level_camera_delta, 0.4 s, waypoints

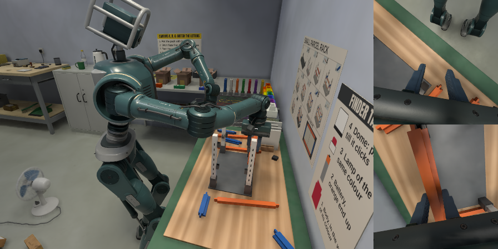R 272 500 761, 0 100 0, -94 0 34, 26. L 78 511 950, -19 96 -22, -17 19 97, 41. Base. Camera 645, -1 45 89, 100 3 0

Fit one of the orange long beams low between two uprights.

R492504502500495500475 L500500500 B500500500
